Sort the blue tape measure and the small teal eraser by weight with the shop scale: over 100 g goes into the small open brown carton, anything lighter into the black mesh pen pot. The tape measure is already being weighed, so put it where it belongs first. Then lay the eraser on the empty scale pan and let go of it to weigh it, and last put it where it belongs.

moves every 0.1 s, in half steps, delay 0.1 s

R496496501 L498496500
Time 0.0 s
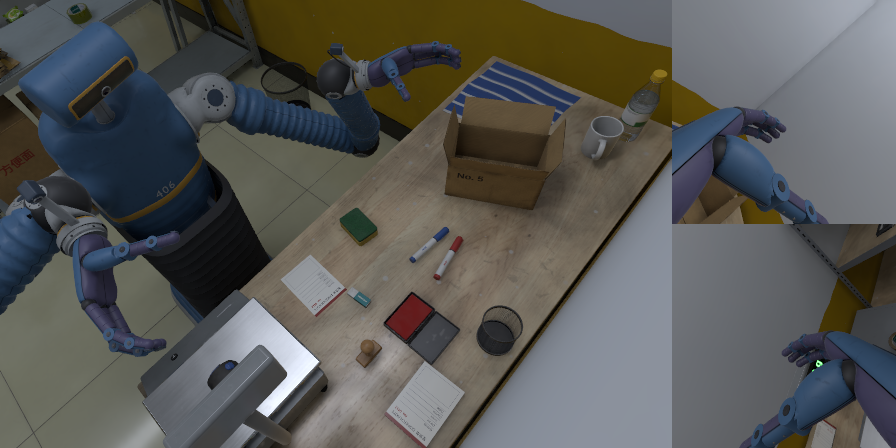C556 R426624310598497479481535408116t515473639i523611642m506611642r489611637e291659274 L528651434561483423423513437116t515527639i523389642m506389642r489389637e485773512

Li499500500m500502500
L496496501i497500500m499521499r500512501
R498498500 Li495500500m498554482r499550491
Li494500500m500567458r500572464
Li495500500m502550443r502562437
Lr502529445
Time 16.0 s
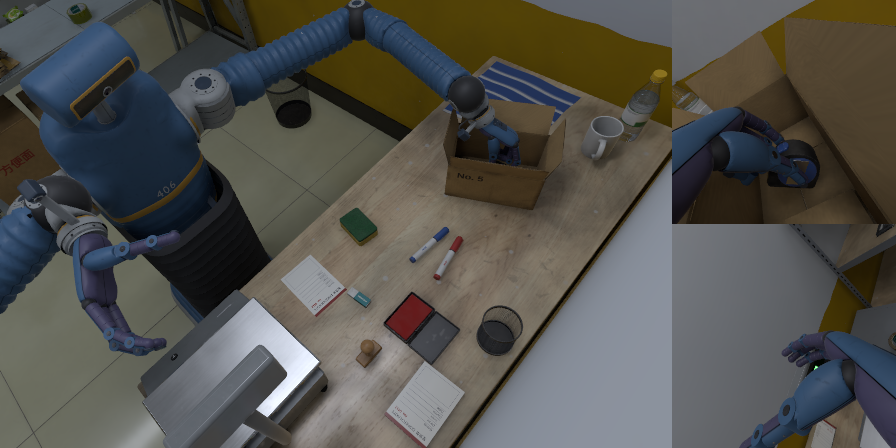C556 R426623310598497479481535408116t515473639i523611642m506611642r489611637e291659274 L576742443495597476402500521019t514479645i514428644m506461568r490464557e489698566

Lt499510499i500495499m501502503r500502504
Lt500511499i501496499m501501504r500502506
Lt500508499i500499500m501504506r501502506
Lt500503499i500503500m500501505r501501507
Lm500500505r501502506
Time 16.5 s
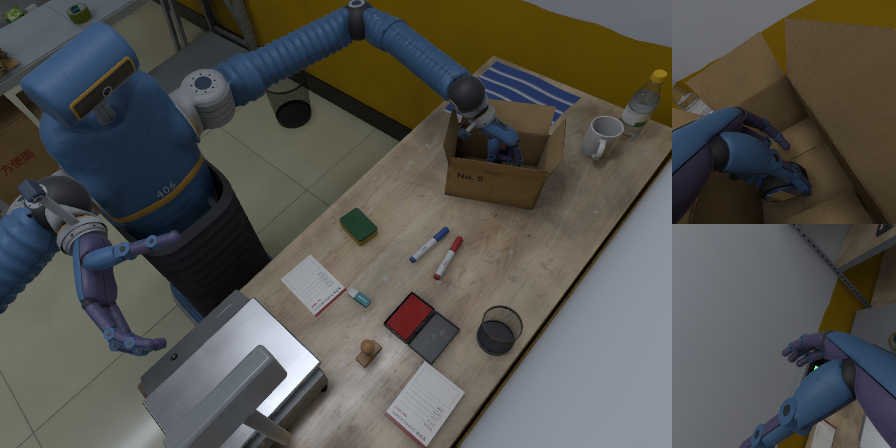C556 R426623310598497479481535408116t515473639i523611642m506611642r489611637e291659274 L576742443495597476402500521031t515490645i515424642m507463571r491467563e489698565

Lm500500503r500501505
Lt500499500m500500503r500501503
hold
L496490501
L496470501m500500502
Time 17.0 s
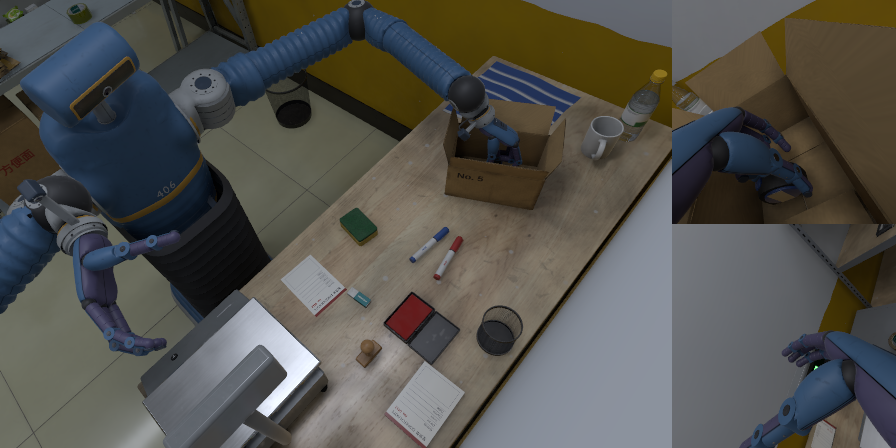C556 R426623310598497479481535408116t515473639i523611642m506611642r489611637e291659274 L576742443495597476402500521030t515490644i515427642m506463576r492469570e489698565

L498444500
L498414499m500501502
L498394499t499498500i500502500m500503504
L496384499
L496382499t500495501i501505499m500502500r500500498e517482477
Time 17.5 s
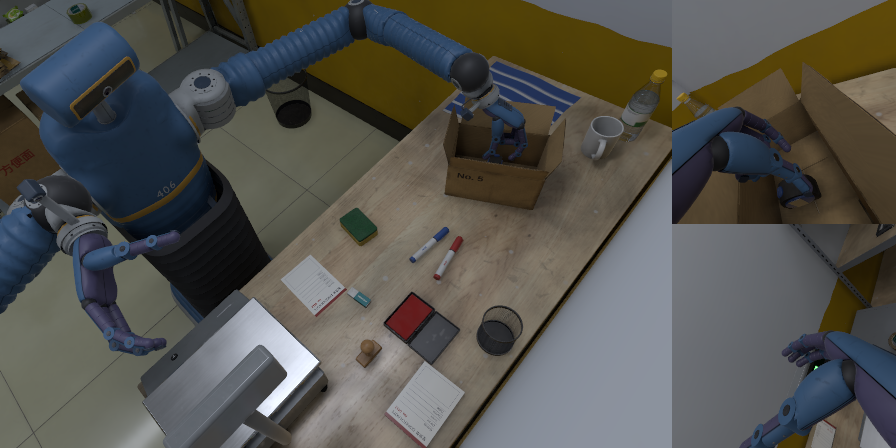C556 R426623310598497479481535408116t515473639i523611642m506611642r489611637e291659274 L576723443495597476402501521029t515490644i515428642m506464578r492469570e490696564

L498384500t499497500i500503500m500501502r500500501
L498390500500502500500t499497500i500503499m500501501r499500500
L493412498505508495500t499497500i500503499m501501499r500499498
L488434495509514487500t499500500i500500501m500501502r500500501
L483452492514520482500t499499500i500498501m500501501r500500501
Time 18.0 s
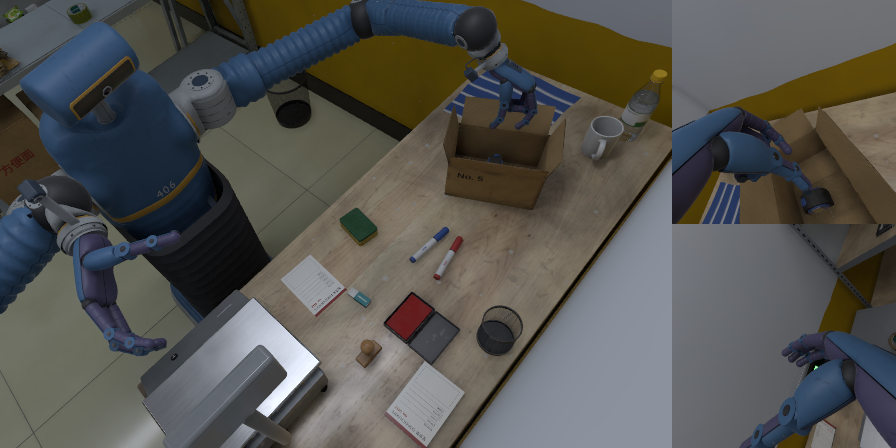C556 R426623310598497479481535408116t515473639i523611642m506611642r489611637e291659274 L575697443497598478403503525024t516487644i515433641m506464578r491468569e494692559

L477460489516526481500t499499500
L471468485518528481500m500501501
L469474483520528480500
L466476482518528483500
L464478480518528483500
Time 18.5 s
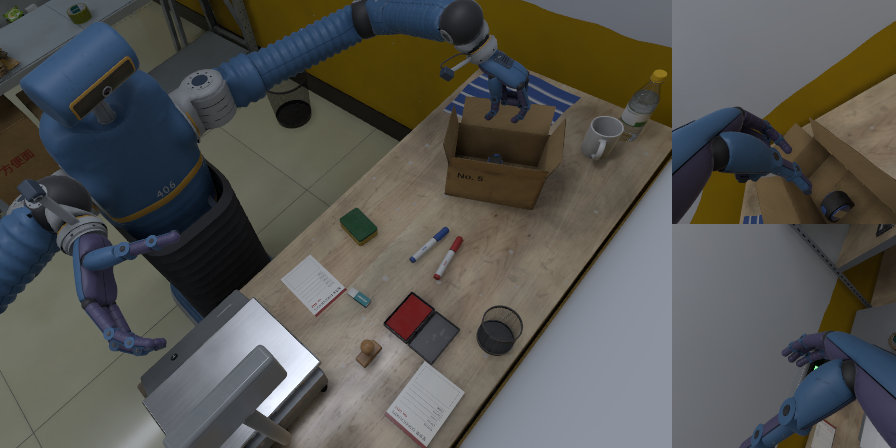C556 R426623310598497479481535408116t515473639i523611642m506611642r489611637e291659274 L570689440511599493413513548025t516488644i515431642m506464579r491468571e495691556

L462482479518528481500
L457486478518528481500
L457488476516528481500e501494498
L456490474516528481500e501494498
L454494475513530480500e499498502
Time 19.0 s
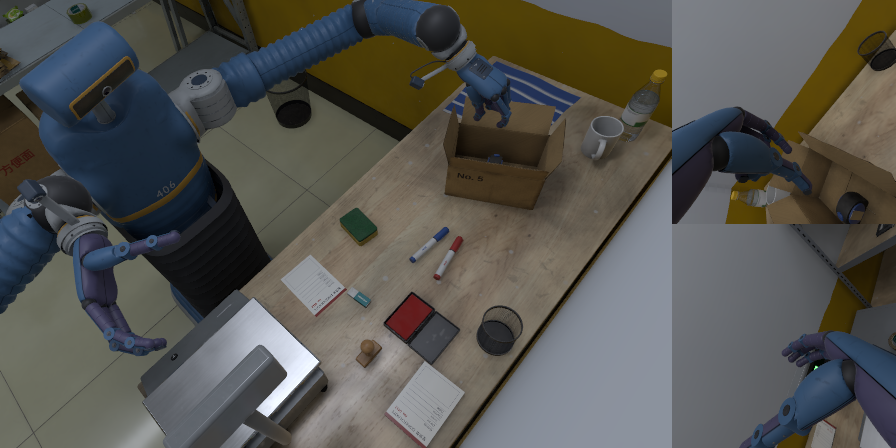C556 R426623310598497479481535408116t515473639i523611642m506611642r489611637e291659274 L561685435528596504432517571025t516488644i515431642m506464579r491468571e495690555

L451500471513530480500
L449504470511528479500
L446508466511528479500
L444512465509530479500
L443514461509532479500
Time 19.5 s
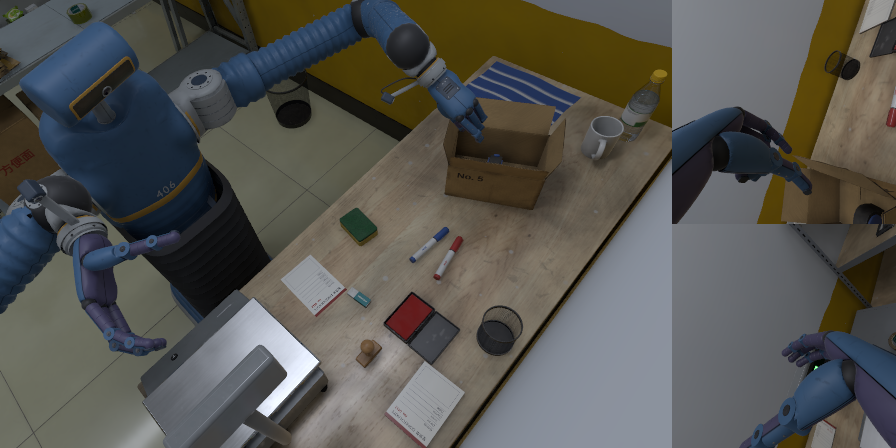C556 R426623310598497479481535408116t515473639i523611642m506611642r489611637e291659274 L547687425550587504460519590025t516488644i515431642m506464579r491468571e495690557

L440522460508532482500
L437526456506532482500
L435532455506534484500
L432536453504534484500e501502496
L432540451503534487500
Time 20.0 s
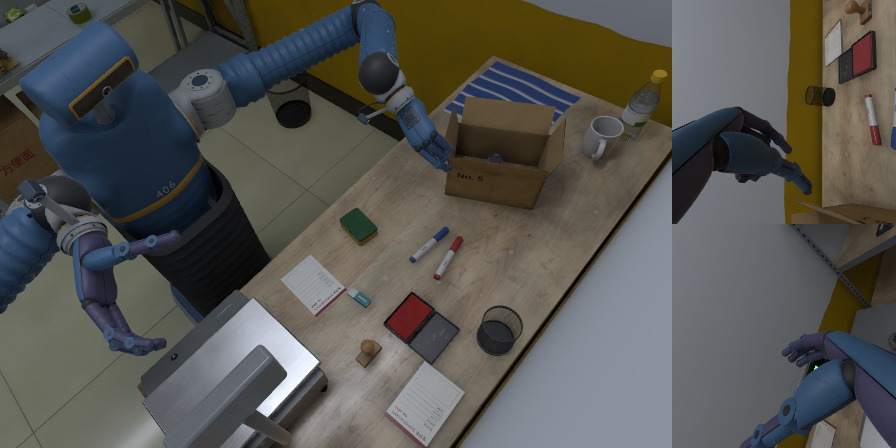C556 R426623310598497479481535408116t515473639i523611642m506611642r489611637e291659274 L534694414562578493489517598025t516488644i515431642m506464579r491468571e494692557

L429542450503536489500
L427550448504538491500
L429552448504538493500
L429554448504538493500
L428554446503538495500
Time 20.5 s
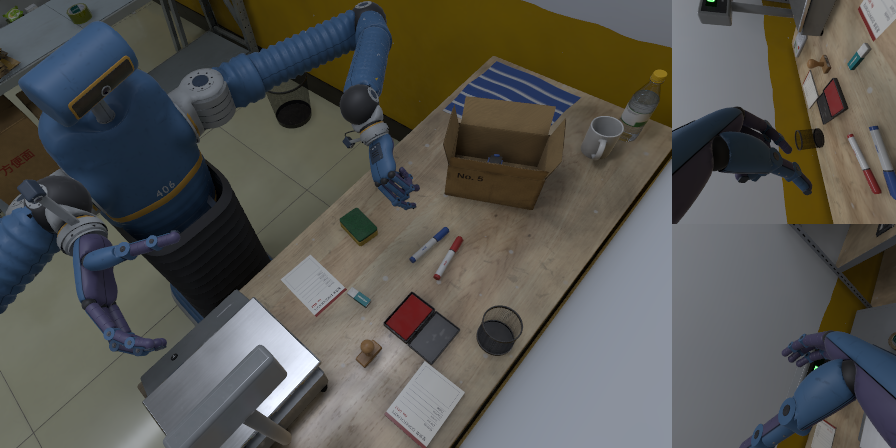C556 R426623310598497479481535408116t515473639i523611642m506611642r489611637e291659274 L513709398564572472527512595025t516488644i515431642m506464579r491468571e496695554

L426558447505538497500e519512468
L427558448505538497500
L429560448505538495500
L429564448505538497500
L431564448505538497500
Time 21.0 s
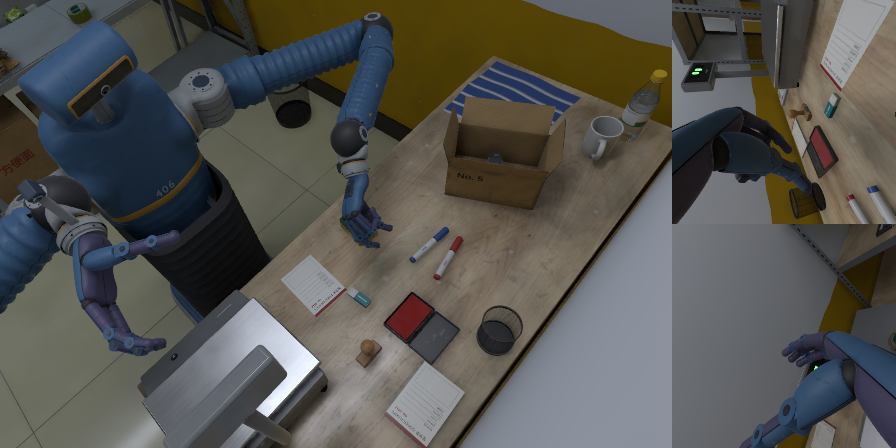C556 R426623310598497479481535408116t515473639i523611642m506611642r489611637e291658274 L494726383554571455559506580025t516488644i515431642m506464579r491468571e502700544

L433564449505536497500
L436566450505534495500e524522440
L439566456504532493500
L455558468502526493500
L470546481500520494500
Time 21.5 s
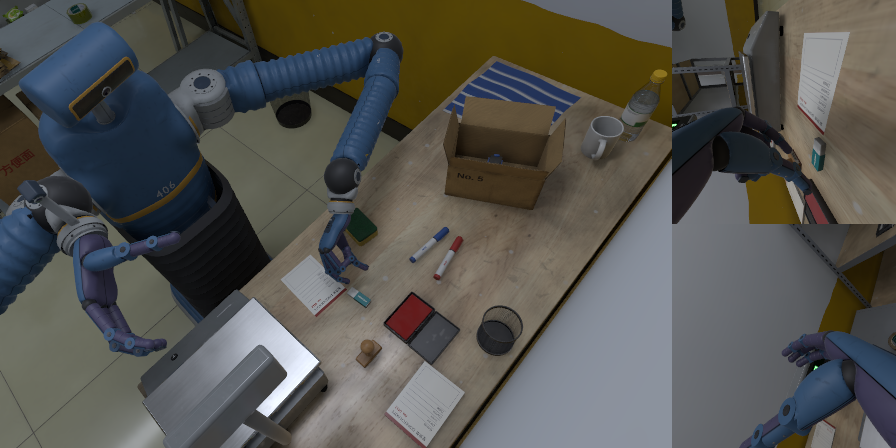C556 R426624310598497479481535408116t515473639i523611642m506611642r489611637e291659274 L478744370543570443580499560025t516488644i515431642m506464579r491468571e507706530

L483526492
hold
hold
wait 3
L500496502
hold
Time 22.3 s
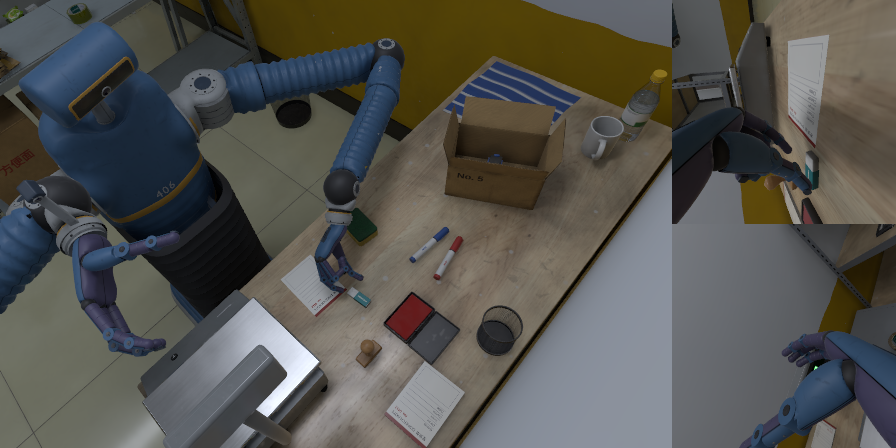C556 R426623310598497479481535408116t515473639i523611642m506611642r489611637e291659274 L476748369541570441583498556025t516488644i515431642m506464579r491468571e507708529

hold
hold
L509514485
L517532471500502500500
L516536473
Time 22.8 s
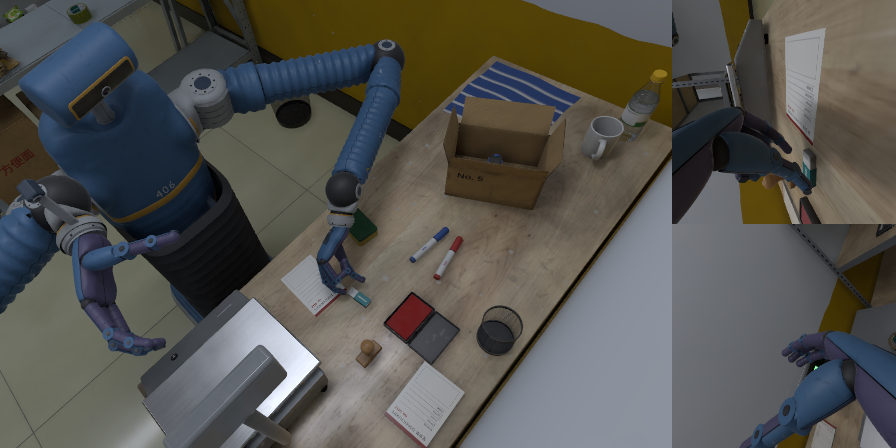C556 R426623310598497479481535408116t515473639i523611642m506611642r489611637e291659274 L478751366541570441583498555025t516488644i515431642m506464579r491468571e508710526

L508526483
L502512493
hold
Lt499499500i500501500m501501502
Lt499495501i500505499m501501500r500500499
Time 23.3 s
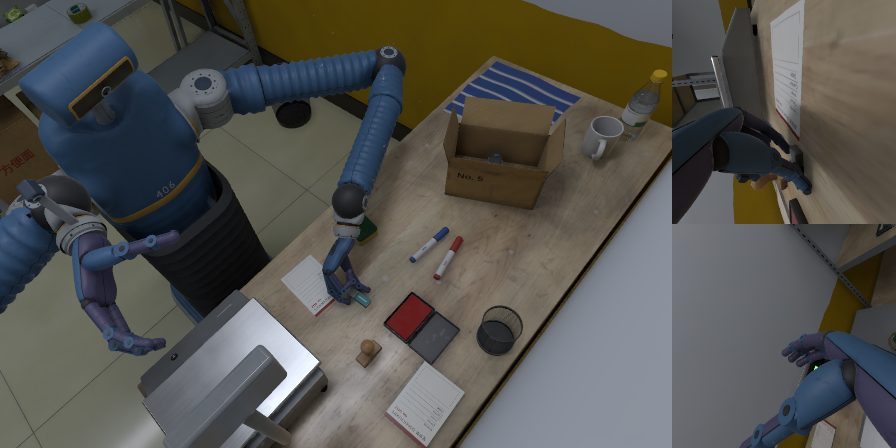C556 R426623310598497479481535408116t515473639i523611642m506611642r489611637e291659274 L480755364541570441583498555025t516488644i515431642m506464579r491468571e508711524

Lt500490501i501510498m501501497r500500496
Lt500483501i502515496m500500496
L500498498t500480500i502515495m500500496r500500496
Lt500481500i501512496m500500496r500499496
Lt501482500i501512497m500500496
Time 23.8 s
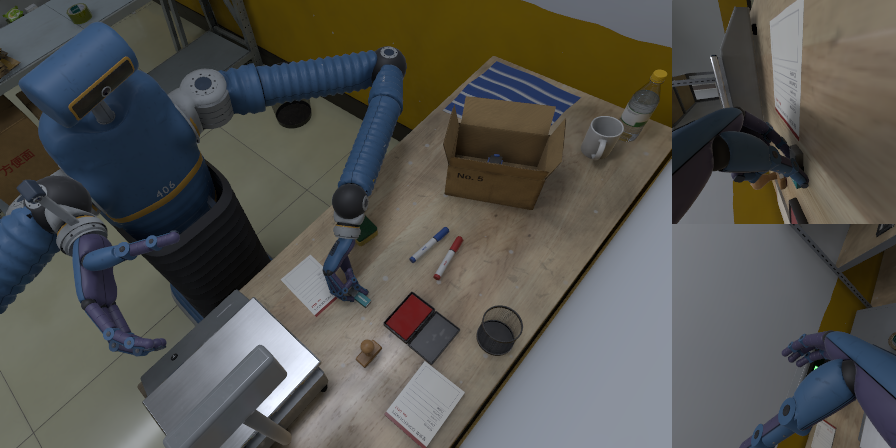C556 R426623310598497479481535408116t515473639i523611642m506611642r489611637e291659274 L480755364541570441583498555011t515479645i516442640m506463576r491468565e508711524

Li501513496r500499497
Li501514495m501500496r500499497
Lt501483499i501515494r500499497
L498496500i501515495m501500496r500499497
L498486500
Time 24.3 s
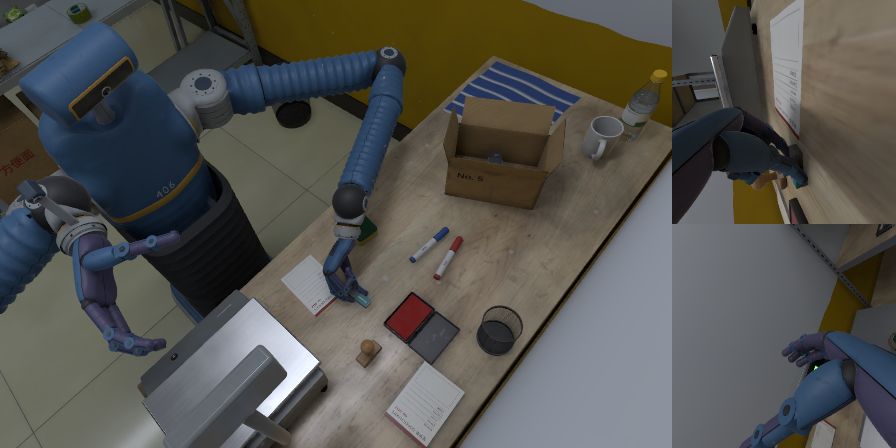C556 R426623310598497479481535408116t515473639i523611642m506611642r489611637e291659274 L480755364541570441583498555011t515477645i515442640m506462574r491466561e508711524

L498470500m500500496r500499498
L498456500t500491500i502511496r500498498
L498452500t499497500i501507498m500500496e503480497
L496466501e503484495
L496484501m500500497
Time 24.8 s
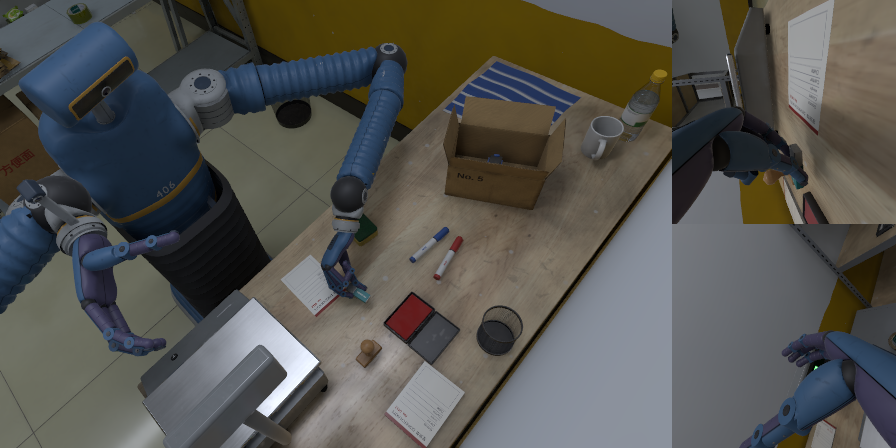C556 R426623310598497479481535408116t515473639i523611642m506611642r489611637e291658274 L480746364541570441583498555012t516478645i515441641m506461571r491464558e508707524

L498496500
Lt499492500i501508497m500501497
L496492499500500498500
L482472488497500497500
L467448475492502494500
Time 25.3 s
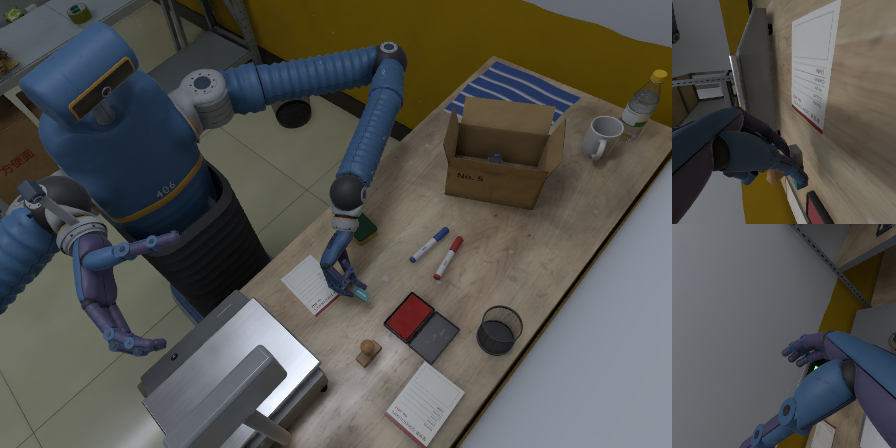C556 R426623310598497479481535408116t515473639i523611642m506611642r489611637e291659274 L479745363541569441583498555012t515478645i515442641m506462569r491464557e509707524

L449438461494502493500
L435440448497502495500
L427442442497500497500e519490404
L425446441e515488397
R496496501 L425448441498498499500e509490390
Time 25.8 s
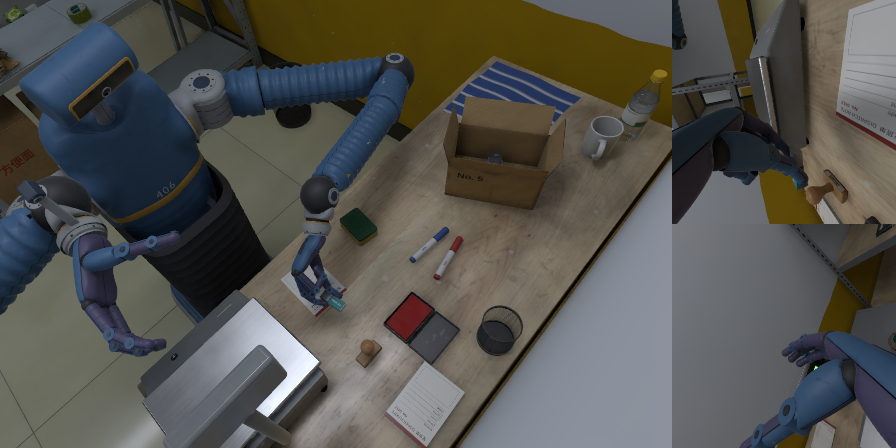C556 R426624310598497479481535408116t515473639i523611642m506611642r489611637e291659274 L464730351543565438584497555012t515478645i515442641m506462569r491464557e512705507

L427448440e505490389
L424462439498500499500e500498386
L420476436495500497500e495504384
L417486434498498499500
L417490434500496500500
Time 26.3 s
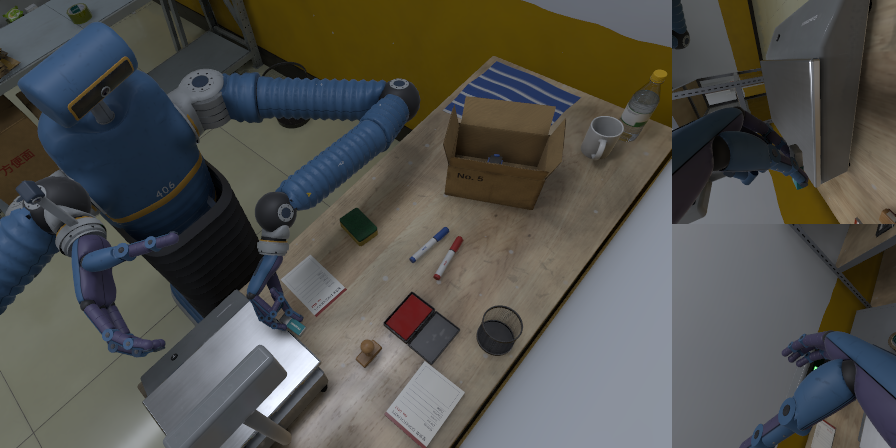C556 R426624310598497478481535408116t515473639i523611642m506611642r489611637e291659274 L442721332545563437583496556012t515478645i515442641m506462569r491464557e512703471

L417492434500496502500
L416494437500496502500
L418498438503496503500e464500383
L421504440503494503500
L436514450505492505500
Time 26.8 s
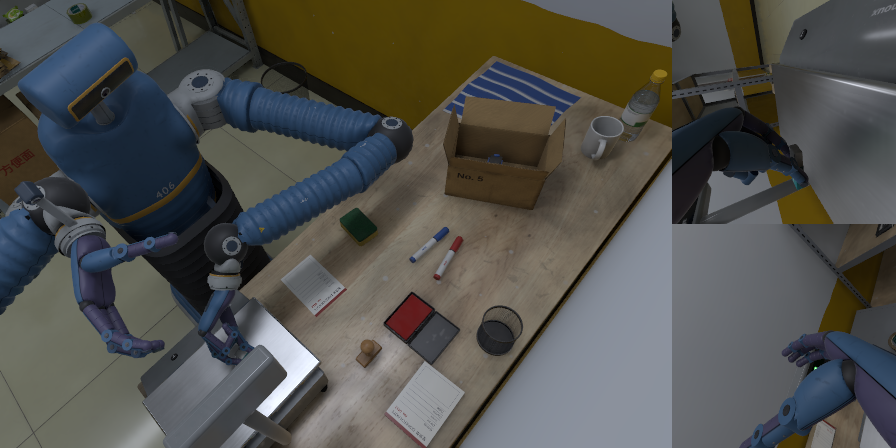C556 R426624310598497478481535408116t515473639i523611642m506611642r489611637e291659274 L422721316546566441581497559012t515478645i515442641m506462569r491464557e506703444

L454522464506490507500t499491500i501510497m501501497
L477528483503494505500t499492500i501509497
L493530496
L500518502
L499504504498500500500
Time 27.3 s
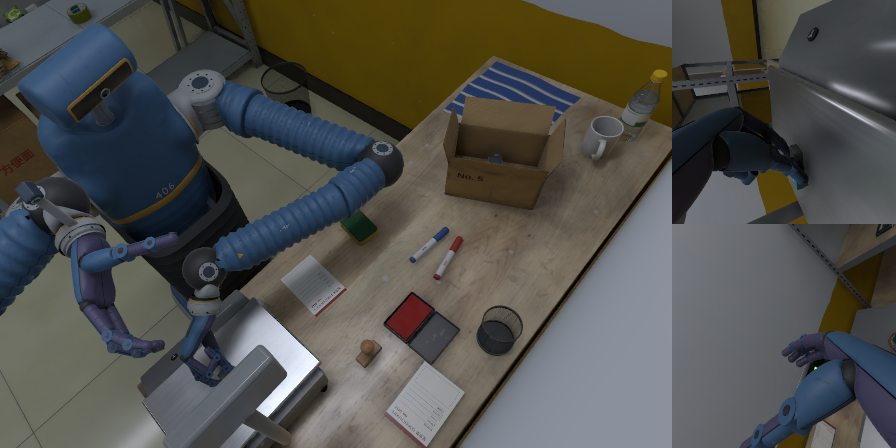C556 R426623310598497478481535408116t515473639i523611642m506611642r489611637e292658274 L414729309547570446577497563012t515479645i515442641m507462569r491464557e499708430

Lt499490500i501509496
Lt499491500i501508497
L500498502t499494500i500506498m500501498
Lt500498500i500502500m500500499
Lt500500501i500499500m500500499
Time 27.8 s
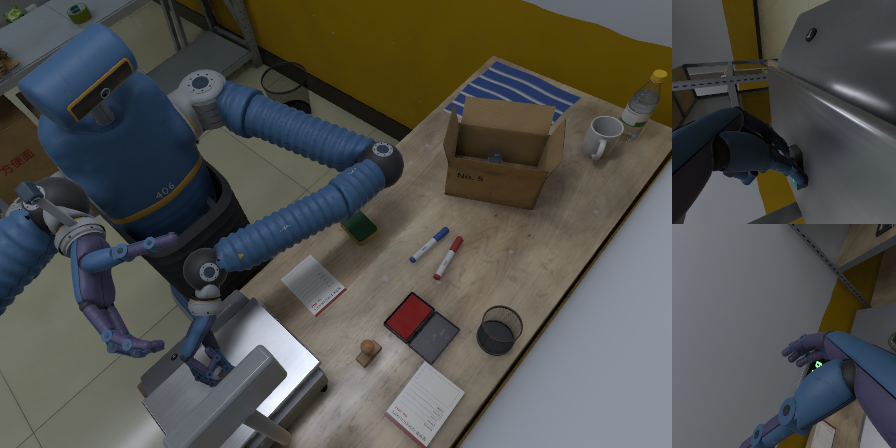C556 R426623310598497479481535408116t515473639i523611642m506611642r489611637e291659274 L413729309547569445577498563012t515479645i515442641m506462569r491464557e499709430

Lt500501500
Li500499500
Lt500502500i500499500
L499494504t500502500i500498500
L489480515500502500500t500507500i501494500m500501501r500501502
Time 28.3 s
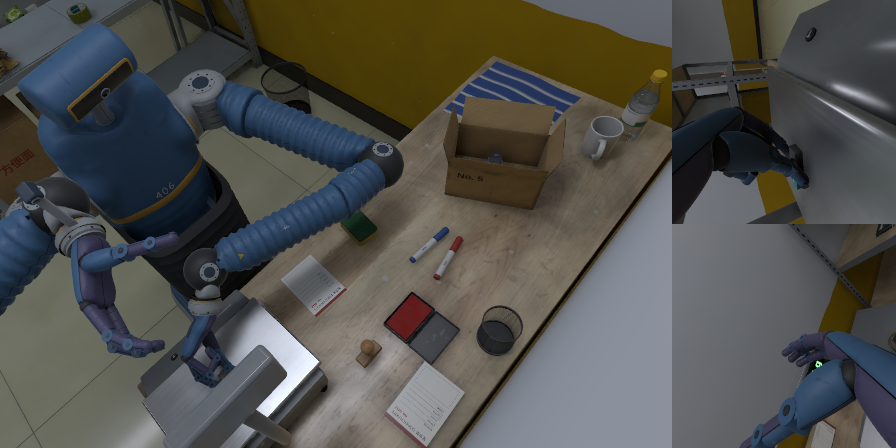C556 R426624310598497479481535408116t515473639i523611642m506611642r489611637e291659274 L413729309547569445577498563015t516480645i515439641m506462569r491464557e499709430

L480468528498504499500t499509499i500493500m500500502r500502506
L472464534495504497500t499505499m500503506r500502506
L472470536495504497500t499501500i499497501m500501505r500502507e503486503
L481482523496504499500m501504507r500502506
L494492510r500502506
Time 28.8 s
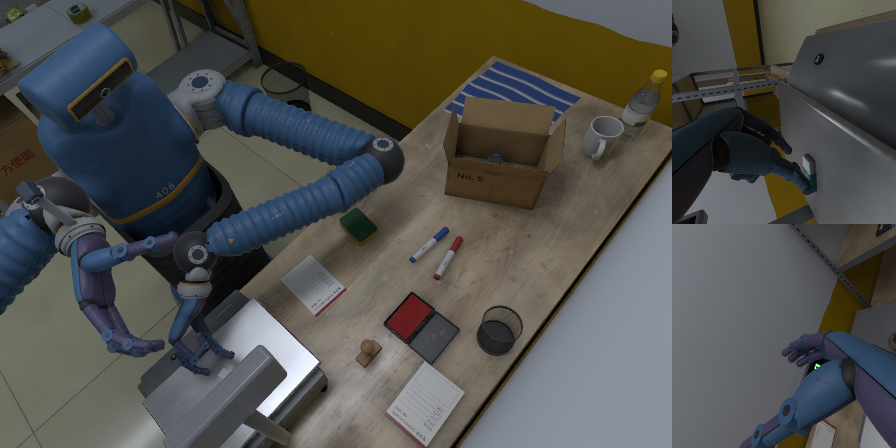C556 R426623310598497479481535408116t515473639i523611642m506611642r489611637e291658274 L408722316546567442579498561025t516487644i515432642m506464573r491467565e499705430

L499498502500500500500t499499500m500502505
L500496502
L500498502m500501504
L510512491500498500500m500500503
L517528479500496500500
